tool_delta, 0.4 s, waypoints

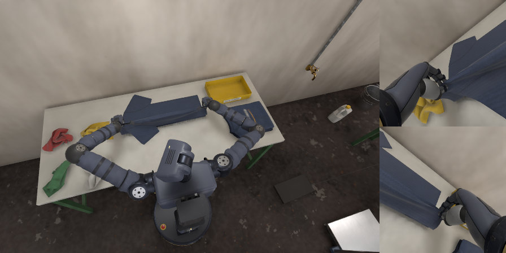R 166 1231 886, -4 99 12, -27 -13 95, 0, tips 14 43 123, 17 58 126, 3 56 125, -12 51 122, -27 53 109. L -423 1231 714, -3 99 12, 28 13 -95, 1, tips 17 -42 122, 22 -58 125, 4 -58 125, -13 -54 122, -27 -55 110. Base. Camera 2170, 4 87 50, 100 -5 0

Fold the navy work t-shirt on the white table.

R500499500500500500500t505529485i503478491m501492496r500501500l500500500 L500501500500500500499t503473486i498518493m500510496r500501500l500500500 B500500500
